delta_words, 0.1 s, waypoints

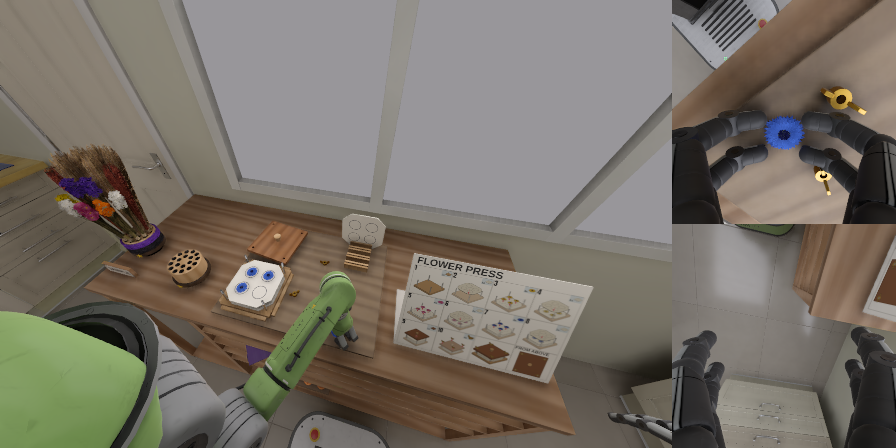R 585 600 -23, 0 100 0, 3 0 100, 126, tips 18 -74 147, 18 74 147, -18 74 147, -18 -74 147. L 2 740 270, 0 100 0, -61 0 79, 29, tips 18 22 131, 18 -23 131, -18 -23 131, -18 23 131. Base. Camera 752, 0 70 72, 100 0 0

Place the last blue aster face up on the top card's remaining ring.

R left 1 ccw 1i500500500m500500500r500500500 L right 0 tipaway 0 close 5t500497499i500505499m500505499r500496499 B500500500
